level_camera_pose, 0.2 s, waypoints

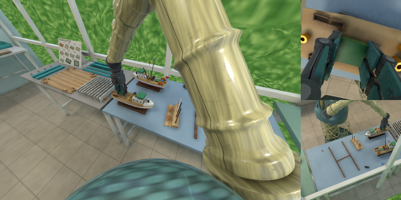R -214 488 580, 1 100 0, 91 -1 -42, 39. Base. Camera 1407, 0 71 71, 100 0 0
R446622395501600500591499458039 B500500500

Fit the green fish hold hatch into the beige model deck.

R446623395500600500591500458029
